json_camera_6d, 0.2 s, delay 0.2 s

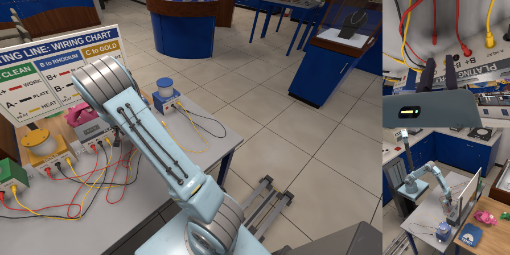R -326 25 830, -9 46 88, -95 23 -22, 22. Base. Camera 713, 0 -69 -73
{"arm": {"position": [-0.326, 0.025, 0.830], "rotation": [0.301, 0.857, -0.418, -0.949, 0.226, -0.218], "gripper": 0.022}, "base": [0.000, 0.000, 0.000]}

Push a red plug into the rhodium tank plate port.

{"arm": {"position": [-0.315, 0.027, 0.841], "rotation": [0.053, 0.888, -0.457, -0.998, 0.041, -0.036], "gripper": 0.022}, "base": [0.000, 0.000, 0.000]}
